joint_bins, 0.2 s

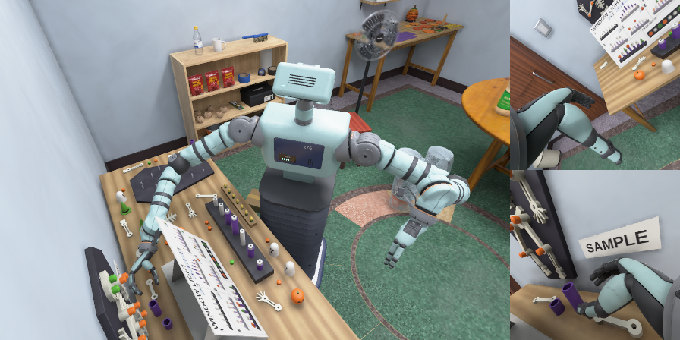R joints 37 61 -38 73 123 -6 23, 658 -368 69, 53 75 -40, 82 -57 0, 43, tips 12 11 105, 20 67 106, 6 67 106. L joints 17 76 21 124 117 -101 43, 420 349 251, 0 0 -100, -91 42 0, 81, tips 13 10 103, 18 -89 104, 3 -90 105. Torso joints 210. Base. Camera 981 124 957, -72 -25 -65, -31 95 -2

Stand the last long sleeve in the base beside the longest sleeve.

136 122 121 121 125 131 129 138 128 128 128 128 128 128 128 128 128 128 128 128 128 128 128 128 255 128 128 128 128 128 128 128 128 128 128 128 128 128
